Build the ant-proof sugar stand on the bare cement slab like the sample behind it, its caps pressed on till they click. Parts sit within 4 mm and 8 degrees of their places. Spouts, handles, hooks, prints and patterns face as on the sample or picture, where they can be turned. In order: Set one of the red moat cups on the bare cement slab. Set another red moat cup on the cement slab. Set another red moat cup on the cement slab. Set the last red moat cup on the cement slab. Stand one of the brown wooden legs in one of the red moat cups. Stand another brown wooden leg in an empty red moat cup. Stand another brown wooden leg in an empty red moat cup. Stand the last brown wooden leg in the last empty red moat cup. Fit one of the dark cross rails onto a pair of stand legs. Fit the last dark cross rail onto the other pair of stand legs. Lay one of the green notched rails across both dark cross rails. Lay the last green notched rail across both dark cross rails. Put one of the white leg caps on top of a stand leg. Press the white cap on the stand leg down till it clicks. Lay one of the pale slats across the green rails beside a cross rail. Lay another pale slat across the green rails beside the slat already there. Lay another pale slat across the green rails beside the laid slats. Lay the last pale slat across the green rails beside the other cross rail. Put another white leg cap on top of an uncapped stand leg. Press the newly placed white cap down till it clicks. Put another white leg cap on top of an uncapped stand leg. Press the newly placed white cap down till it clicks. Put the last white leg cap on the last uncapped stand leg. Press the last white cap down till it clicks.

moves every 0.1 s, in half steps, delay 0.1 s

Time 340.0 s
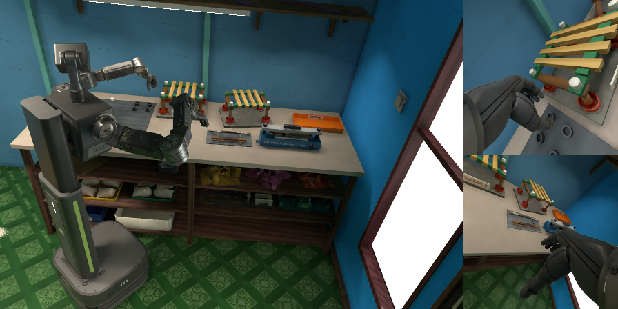C536 R470725611500600500567500574081t513490603i518589604m503590605r489590602l476588586e455693518 L387751759500600500458500409042t512488605i518434605m504434605r490433602l477431592e309718702

L378546545500470500500e428506491
L380546546500470500500
L380546546500470500500
L380546546500470500500
L380546546500470500500
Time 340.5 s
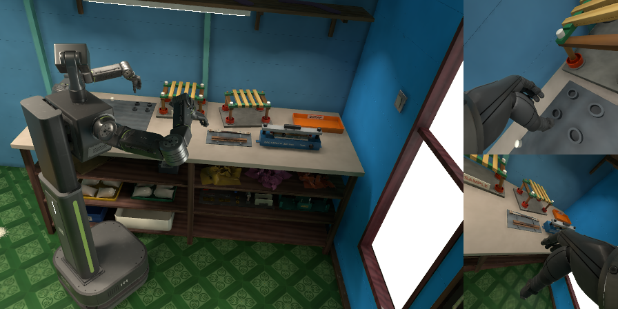C536 R470725611500600500567500574081t513490603i518589604m503590605r489590602l476588586e455693518 L362761769500600500480500402042t512488605i518434605m504434605r490433602l477431592e294719700

L380546546501470502500
L380546546501472502500
L381546544500472502500
L383546544500474500500
L389546542500476500500
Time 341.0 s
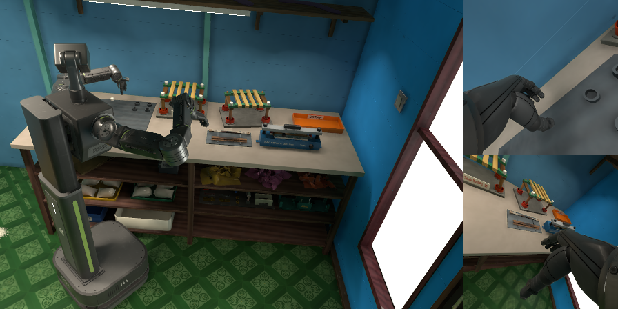C536 R470725611500600500567500574081t513490603i518589604m503590605r489590602l476588586e455692518 L339771778500600500499500400042t512488605i518434605m504434605r490433602l477431592e288721698

L408544534502482500500
L430540525502486500500e502506500
L456534514
L473528508
L487518503500498500500
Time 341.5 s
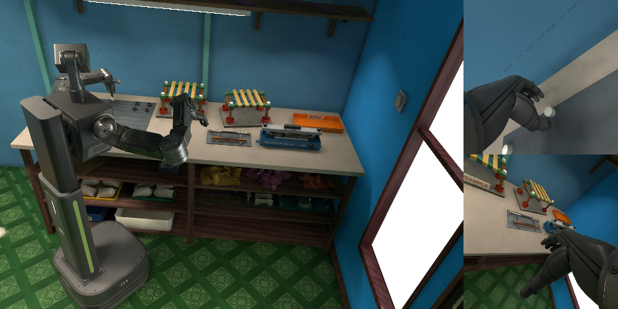C536 R470725611500600500567500574081t513490603i518589604m503590605r489590602l476588586e455693518 L321780786500600500512500401042t512488605i518434605m504433605r490433602l477431592e286722697

hold
hold
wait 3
L503498497
hold
hold
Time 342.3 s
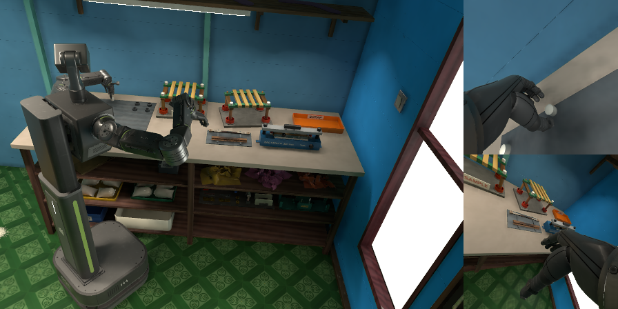C536 R470725611500600500567500574081t513490603i518589604m503590605r489590602l476588586e455692518 L319783786500600500513500401042t512488605i518434605m504433605r490433602l477431592e287723697

hold
L499506498t500497500i500503500m500503500r500503500l500502500
L496514499502500500500t500494500i500505500m500505500r500505500l500504500
L496518499i500505500m500505500r500505500
L498518500t500495500i500505500m500505500r500505500l500504500
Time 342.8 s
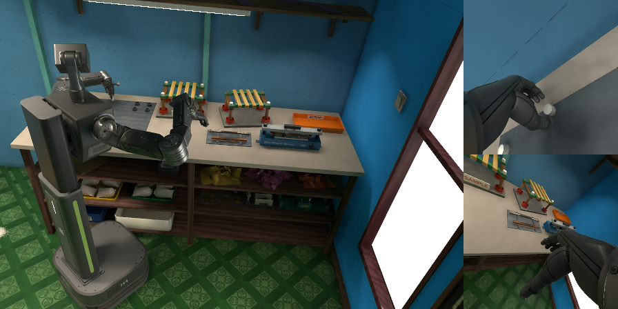C536 R470725611500600500568500574081t513490603i518589604m503590605r489590602l476588586e455692518 L319784786500600500512500401035t512485605i518437605m504437605r490436602l477434592e287724697

L499516498t500495500i500505500m500505500r500505500l500504500
L499512498i500505500m500505500r500505500l500504500
Lt500495500i500506500m500505500r500505500l500504500
Lt500495500i500506500m500505500r500505500l500505500
Lt500495500i500506500m500505500r500505500l500505500
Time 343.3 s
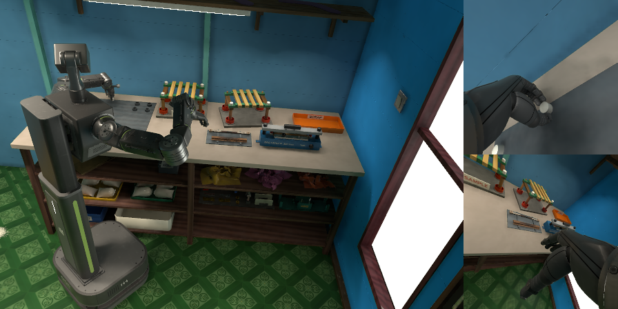C536 R470725611500600500567500574081t513490603i518589604m503590605r489590602l476588586e455692518 L319787786500600500512500401020t512477605i518445606m504445605r490444602l477440592e288725697

Lt500495500i500506500m500505500r500506500l500505500
Lt501500500i500501500m500505500r500506500l500506500
Lt501497499i500502499m500501499r500506500l500506500
Lt501492498i500505498m500501499r500505500l500508500
L500496500t501487496i500507498m500501499
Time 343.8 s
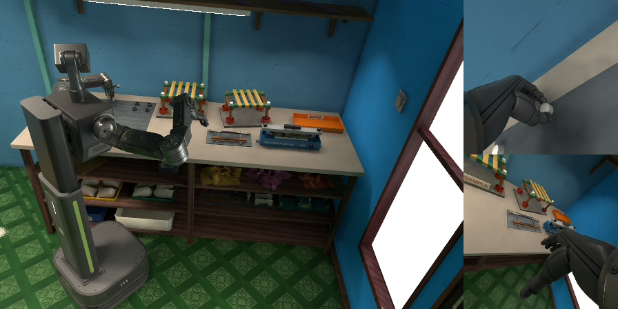C536 R470725611500600500568500574081t513490603i518589604m503590605r489590602l476588586e455692518 L319787786500600500512500401016t513477605i518448606m504448605r490453603l476449592e288725697

L500480498t500488497
L500458498i499507498m500503499
L499432498
L499412498
L499390498
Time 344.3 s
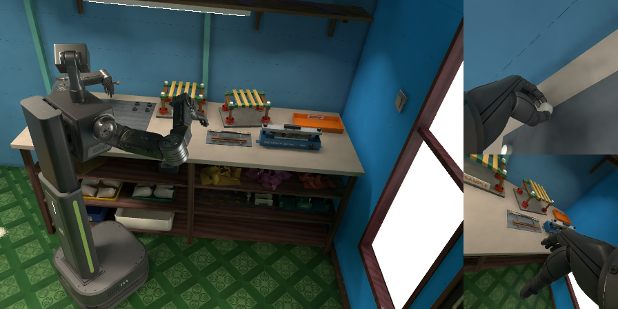C536 R470725611500600500567500574081t513490603i518589604m503590605r489590602l476588586e455692518 L319780786500600501513501401015t512475605i518447606m504448606r490454602l476453592e287723697

L500374498
L500366498
L500372498
L499384498
L499404498e505466505
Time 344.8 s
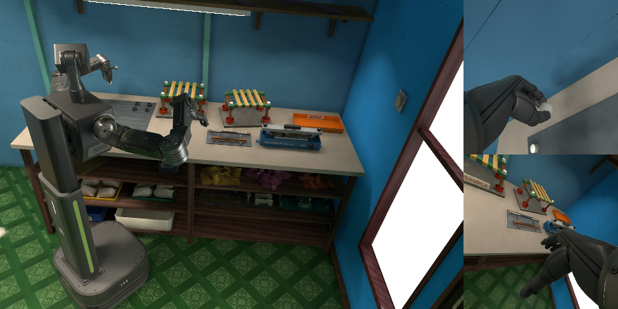C536 R470725611500600500568500574081t513490603i518589604m503590605r489590602l476588586e455692518 L319754787500600501513501401015t512475605i518447606m504448606r490454602l476453592e283715698

L499436496
hold
hold
hold
hold
B502498499
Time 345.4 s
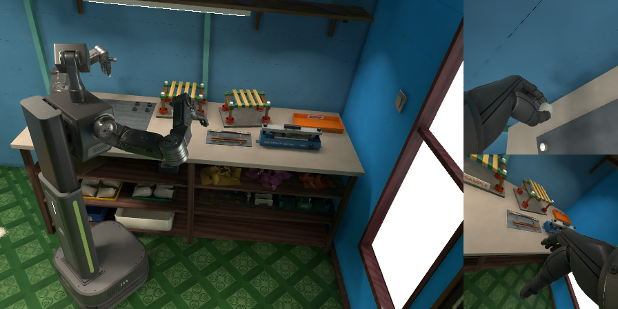C536 R470725611500600500567500574081t513490603i518589604m503590605r489590602l476588586e455692518 L319744786500600500513500401015t512475605i518447606m504448606r490454602l476453592e283711698

L500498498 B508491498
B516481495
B525471493
B532463490
B537457489
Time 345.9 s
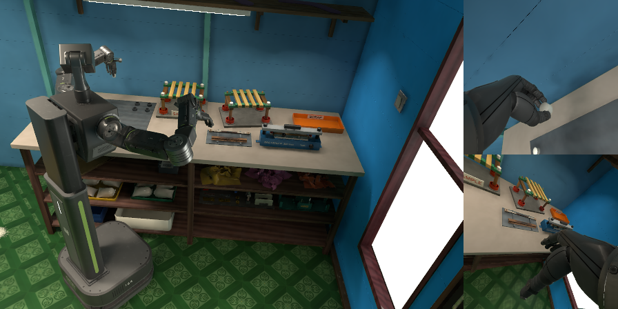C536 R482725608500600500569500573081t513490603i518589604m503590605r489590602l476588586e469693515 L334744786500600500511500401015t512475605i518447606m504448606r490454602l476453592e302711699

B539453488
B540452488
B540453487
Lt502491498 B537457488
B532462490
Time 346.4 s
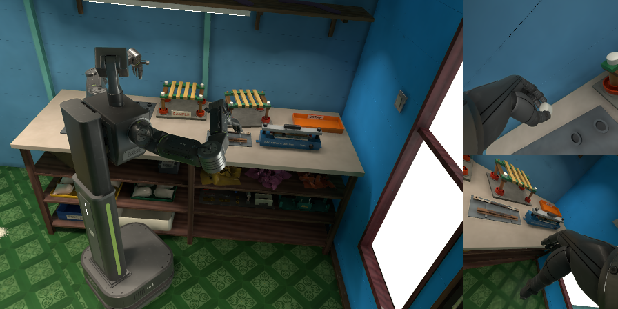C536 R517725600500600500572500569081t513490603i518589604m503590605r489590602l476588586e499692508 L378744785500600500506500400015t512475605i518447606m504448606r490454602l476453592e340711699

B525470492
B518479495
B509490497
B505495499
B509491497
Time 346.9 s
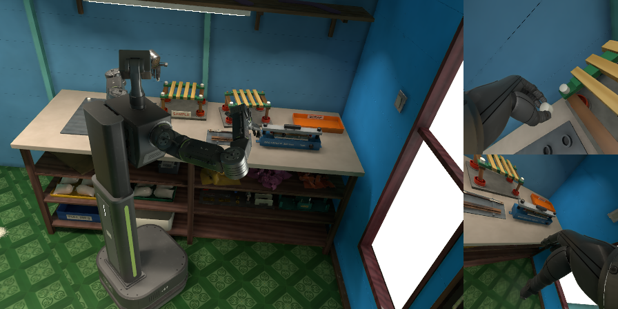C536 R534726595499600500573500568081t513490603i518589604m503590605r489590602l476588586e510692504 L398744783499600501504501400015t513475605i518447606m504448605r490454602l476453592e354711698

B519482495
L512498498 B529473492
B537466490
B542460488
B545458488
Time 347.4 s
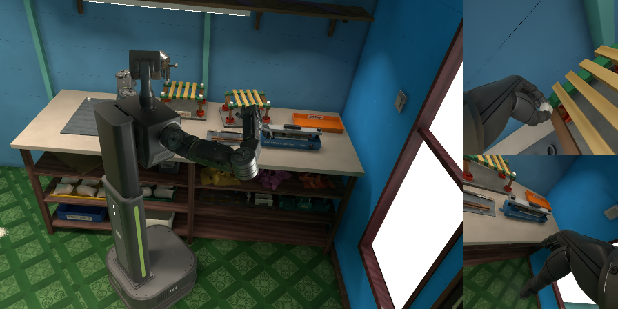C536 R549725592500600500575500566081t513490603i518589604m503590605r489590602l476588586e525693502 L418744783500600500502500400015t513475605i518447606m504448605r490454602l476453592e374711699

B545457488
B544458488
Lt500490497 B540461488
B535467490
B528474492
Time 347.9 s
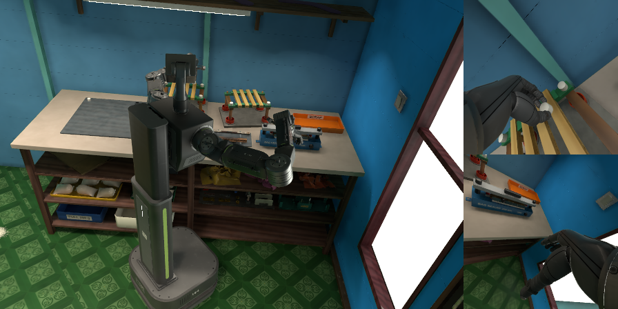C536 R583725585500600500578500563081t513490603i518589604m503590605r489590602l476588586e554692495 L461744781500600500497500400015t513475605i518447606m504448605r490454602l476453592e412711699

B519483495
B509492497
hold
hold
hold
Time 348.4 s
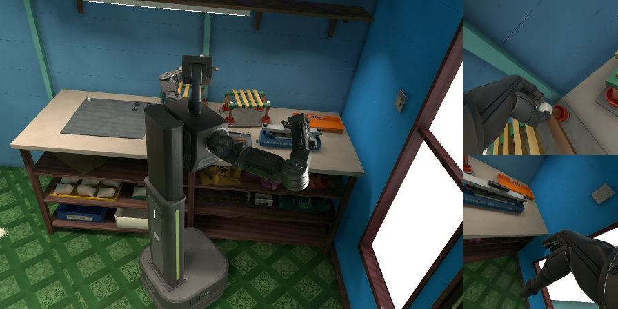C536 R595725581500600500579500561081t513490603i518589604m503590605r489590602l476588586e565693492 L476744780500600501495501400015t512475604i518447606m504448605r490454602l476453592e426711699

hold
hold
hold
hold
hold
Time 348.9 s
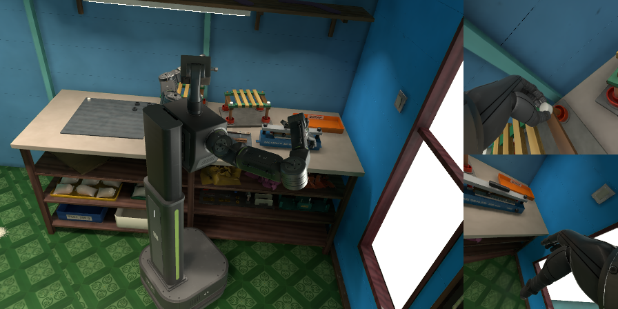C536 R595725581500600500579500561081t513490603i518589604m503590605r489590602l476588586e565692492 L476744780500600500495500400015t512475604i518447606m504448605r490454602l476453592e426711699

hold
hold
L520498495500502500500
L541498490500504500500
L561500488500508500500
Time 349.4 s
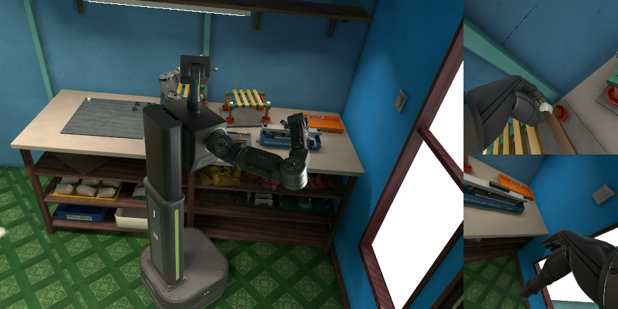C536 R595725582500600500579500561081t513490603i518589604m503590605r489590602l476588586e565692493 L477744780500600500495500400015t512475604i518447606m504448605r490454602l476453592e426711699

L575500484500510500500
L591502483500514500500
L605502480500516500500
L609504479502516500500
L605506480502516500500
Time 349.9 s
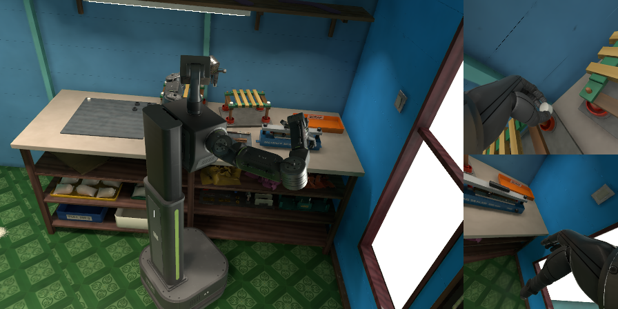C536 R595725581500600500579500561081t513490603i518589604m503590605r489590602l476588586e565692493 L493745777500600500487500401015t512475604i518447606m504448605r490454602l476453592e438712700

L585508483502512498500
L563512488500510498500
L541518490
L522520493
L510514497
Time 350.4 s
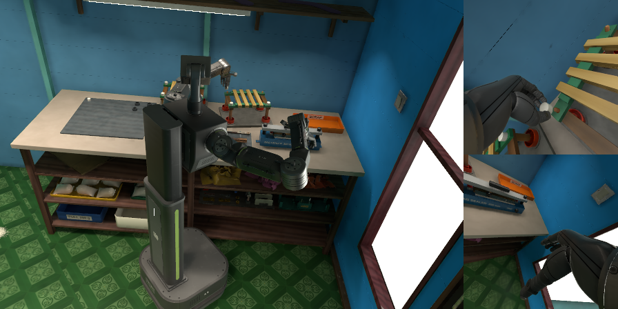C536 R595725581500600500579500561081t513490603i518589604m503590605r489590602l476588586e565692492 L512748774500600500478500402015t512475604i518447606m504448605r490454602l476453592e451713700

hold
hold
hold
L498502496
L496506496500502500500
L496512498
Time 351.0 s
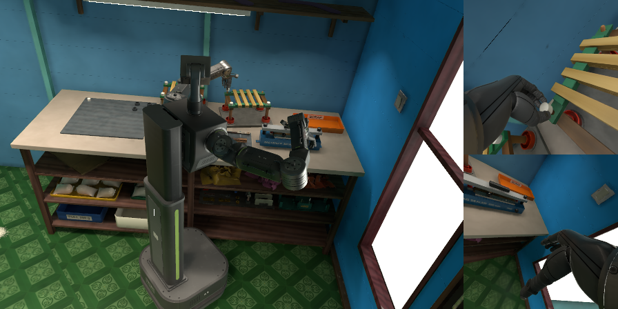C536 R595725581500600500579500561081t513490603i518589604m503590605r489590602l476588586e565692492 L512749774500600500478500402015t512475604i518447606m504448605r490454602l476453592e451714700

L498516498
L498518498
L498518498
L498512498t501491498m500504498
hold
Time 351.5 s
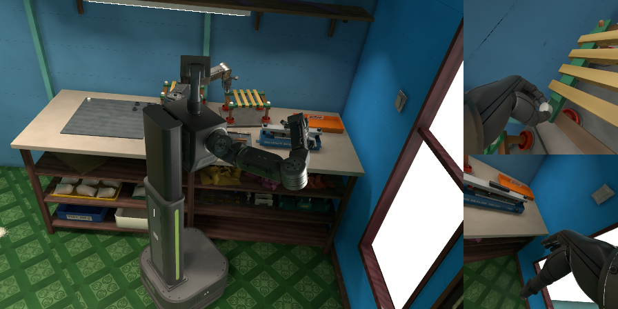C536 R595725581500600500579500561081t513490603i518589604m503590605r489590602l476588586e565692492 L512753774500600500477500403015t512475604i518447606m504448605r490454602l476453592e451715700

hold
L498502498t501493499i500506499m500503499
Lt500497500i500502500m500501500
Lt500500499i500499500m500499500r500499500l500499500
L498498498t500501500i500498500m500498500r500498500l500498500
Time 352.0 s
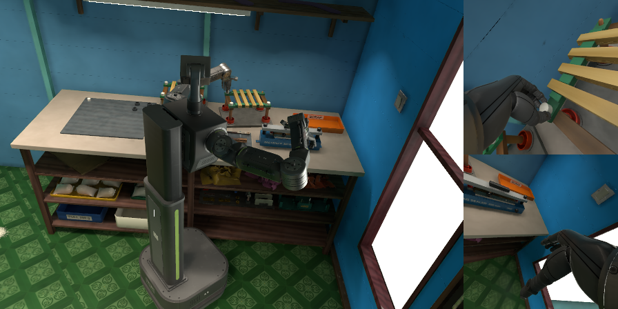C536 R595725581500600500579500561081t513490603i518589604m503590605r489590602l476588586e565692492 L512753774500600500477500403016t512476605i518448606m503448605r490454602l476453592e451716699

L498486498t500502500i500498500m500498500r500497500l500497500
L496472494t500503500i500497500m500497500r500497500l500497500
L495472480t500505500i500494500m500494500r500493500l500494500
L492482467i500495499r500489500l500491500
L492496467t501502500r500490500e474500504
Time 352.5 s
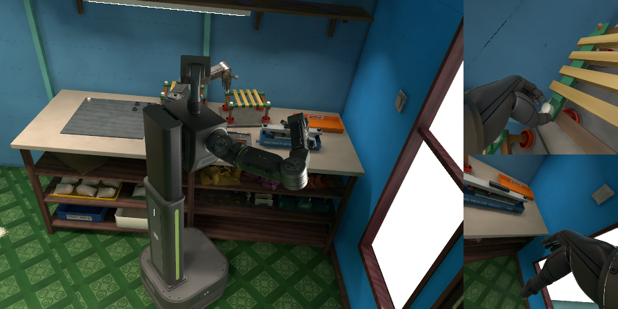C536 R595725581500600500579500561081t513490603i518589604m503590605r489590602l476588586e565692492 L512750772500600500478500403025t511480605i518442606m503443605r490449602l477447592e450715700

L495506478r500493500l500492500e484498503
L496518492
L498526500
L496532502
L496538504
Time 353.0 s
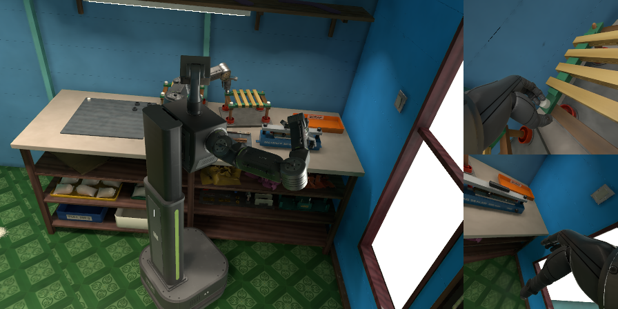C536 R595725581500600500579500561081t513490603i518589604m503590605r489590602l476588586e565692493 L511751769501600501477501403027t512481605i518441605m503442604r490440602l477438592e446715700

L496538504m500498501
Li499498502m500497502
L496538504
hold
Lm501496503
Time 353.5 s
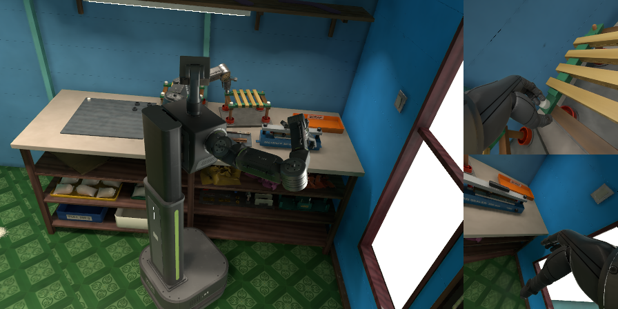C536 R595725580500600500579500561081t513490603i518589604m503590605r489590602l476588586e565692493 L512751769502600503477504403027t512481605i517441604m503442604r490440602l477438592e446716700

Li500497502
hold
L496532504m500495503
L496520502
L498506500m500495503
L498496500m500495503
L500490506
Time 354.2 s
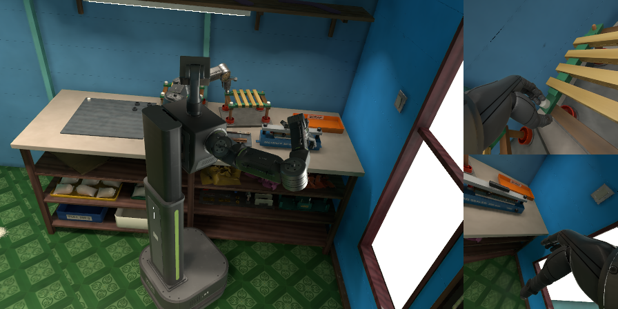C536 R595725581500600500579500561081t513490603i518589604m503590605r489590602l476588586e565692493 L511751769501600503477503403028t512481605i517440606m504441605r490440602l477438592e445715700

L501490522496500502500i501498501
L502498532i500501500
L503518524i500502499m500501499
L501528512m500503498
L498524504
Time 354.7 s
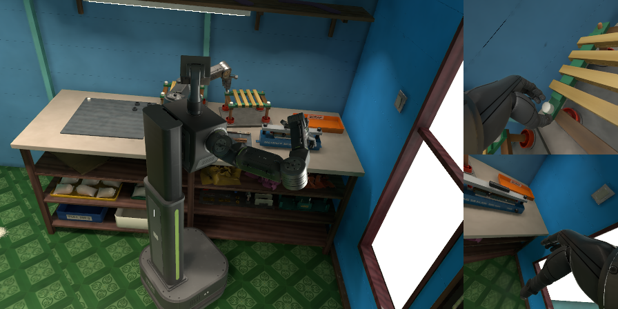C536 R595725581500600500579500561081t513490603i518589604m503590605r489590602l476588586e565693493 L512751774500600500477500403030t512481605i518440606m504437608r490440602l477438592e451714700

hold
L498504498m500501499
hold
hold
hold
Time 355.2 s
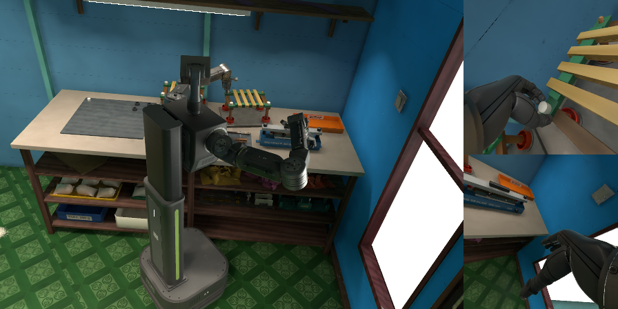C536 R595725581500600500579500561081t513490603i518589604m503590605r489590602l476588586e565693492 L512754774500600500477500403028t512481605i517440606m504440605r490440602l477438592e451715700

hold
Lt500495500i500505500m500504500r500505500l500504500
Lt500494500i500506500m500505500r500506500
Lt500494500i500506500l500504500
Lt500495500i500506500m500505500r500506500l500506500
Lt500495500i500507500m500505500r500506500l500506500
Lt500500499i500501499r500506500l500506500
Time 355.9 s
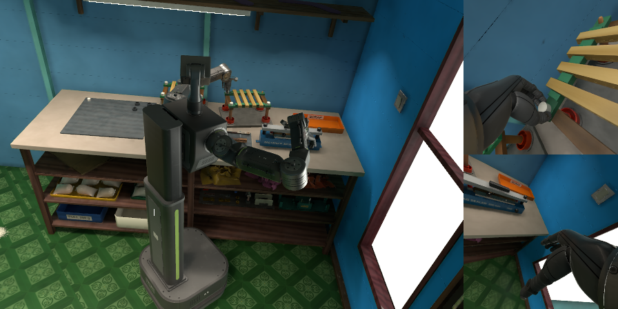C536 R595725581500600500579500561081t513490603i518589604m503590605r489590602l476588586e565692492 L512754774500600500477500403018t512476605i517446606m504445605r490446602l476443592e451715700

Lt500495498i500503498m500500499r500505500l501506500
Lt501489497i500505498m500500499
L498498498t501488497
L498492498m500502499
L498490498t501492498i499507498m500503499
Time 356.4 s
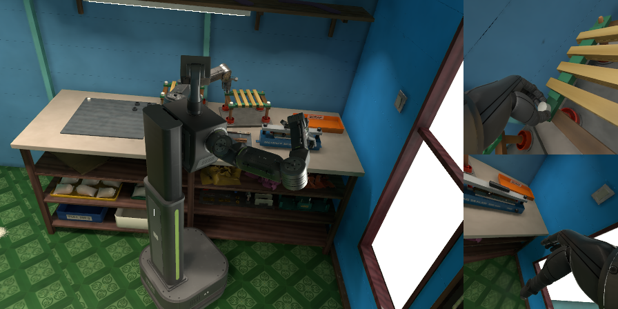C536 R595725581500600500579500561081t513490603i518589604m503590605r489590602l476588586e565693492 L512754774500600500477500403015t513474604i518447606m504445605r490453603l477451592e451715700

L498490498
hold
hold
hold
L498500498
L498504498
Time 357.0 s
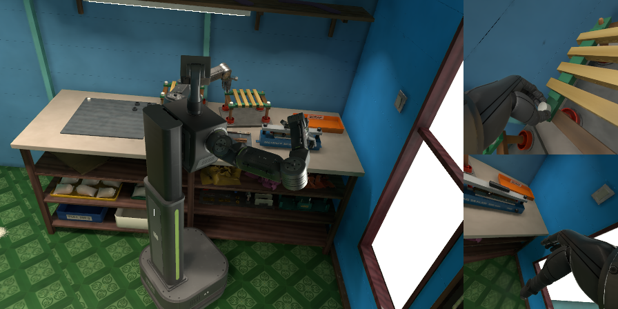C536 R595725581500600500579500561081t513490603i518589604m503590605r489590602l476588586e565693492 L512753774500600500477500403015t513474605i517447606m504446605r490453603l477451592e451715700

hold
L498502498
hold
hold
hold
